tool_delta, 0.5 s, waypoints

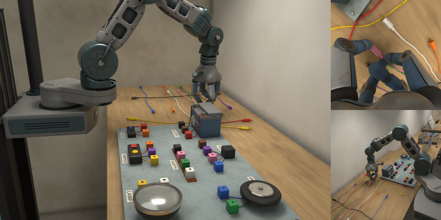R 156 337 1092, -2 99 10, -21 -10 97, 9, tips 0 -51 159, 10 0 158, 0 -23 110, -10 0 158. Base. Camera 1247, 0 32 95, 100 -1 0

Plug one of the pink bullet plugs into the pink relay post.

R500501487500500500501t500499499i498500499m500500500r502500499 B500500500
